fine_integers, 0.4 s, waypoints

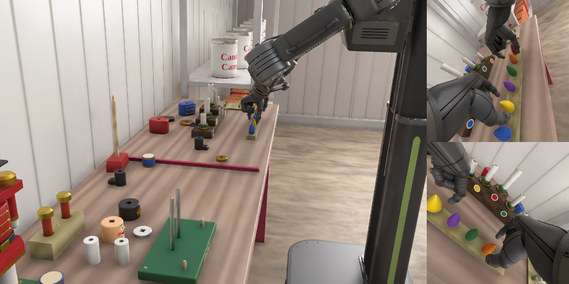R 387 -271 62, 0 -1 -100, 100 1 0, 23, tips 13 15 105, 13 64 106, 5 36 62, -9 34 55, -19 34 48. L 387 -130 61, 0 1 -100, -64 76 0, 23, tips 13 -15 105, 13 -64 105, 5 -36 62, -8 -34 56, -18 -33 50. Base. Camera 249 1355 507, 18 -92 -34, -98 -19 1
38747,-27127,6159,22139,22262,-84,2282,1268,1474,10458,1297,6397,10561,520,3635,6245,-864,3420,5529,-1875,3400,4833,38657,-13026,6073,-10768,29495,90,2250,1269,-1508,10452,1285,-6388,10528,507,-3649,6221,-815,-3395,5579,-1798,-3273,5027,0,0,0

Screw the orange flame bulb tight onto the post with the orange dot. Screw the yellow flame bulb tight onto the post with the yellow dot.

38671,-27127,5968,22148,22284,-85,2284,1279,1416,10457,1298,6454,10525,521,3650,6189,-866,3426,5506,-1815,3296,4978,38663,-13058,5940,-10794,29483,41,2270,1281,-1490,10453,1273,-6319,10534,502,-3729,6250,-834,-3356,5516,-1692,-3271,5007,1,16,-1
